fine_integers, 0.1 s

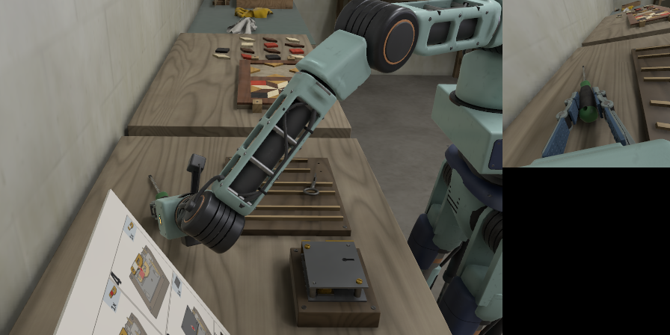R 653 125 25, 37 -83 -42, -91 -41 -1, 32. Base. Camera 497 928 520, 0 -89 -46, -100 -1 1
65274,12520,2509,18855,-12245,12087,3226,0,0,0

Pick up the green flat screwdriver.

65083,12148,6186,19916,-12995,11272,1787,-16,-2,-1
